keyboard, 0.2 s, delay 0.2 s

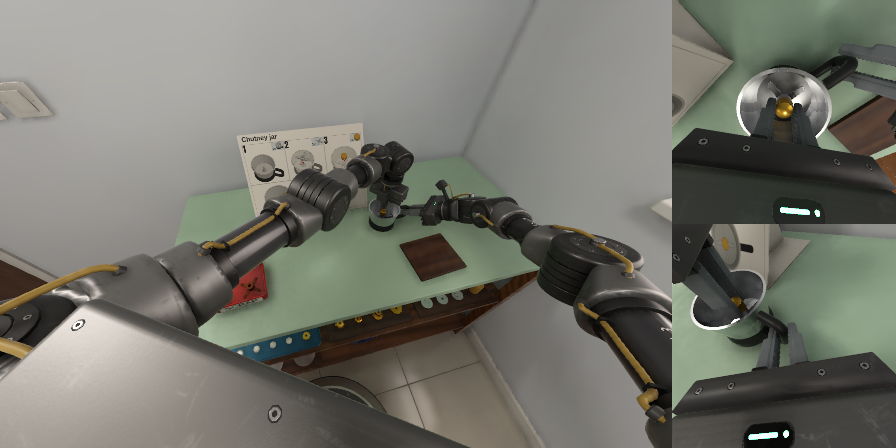R 255 576 566, -69 52 50, 59 0 81, 13. L 167 560 548, 0 100 0, 77 0 -63, 23. Base. Head 18 49. Camera 620, 0 75 66, 100 0 0

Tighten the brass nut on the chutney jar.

R> x12 L> x23
